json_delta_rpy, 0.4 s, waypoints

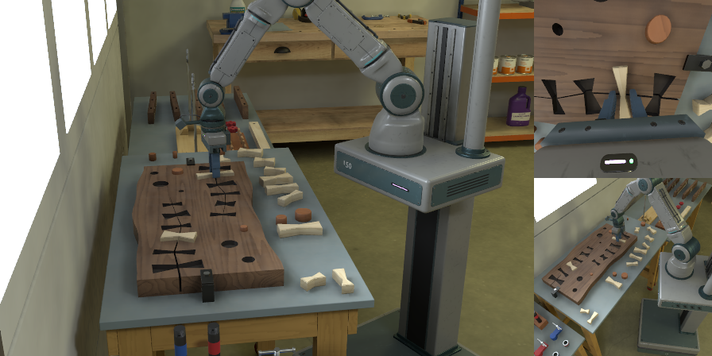R 460 -290 55, -1 0 -100, -32 -95 0, 24. Base. Camera 1357 1238 723, -54 -76 -36, -82 58 0

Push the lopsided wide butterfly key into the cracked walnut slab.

{"arm": {"position": {"x": -2.8, "y": -2.3, "z": 22.7}, "rotation": {"roll": 0.0, "pitch": 0.0, "yaw": -0.3}, "grip": 0.30}, "base": {"forward": 0.1, "left": 0.0, "turn_left": 0.0}}
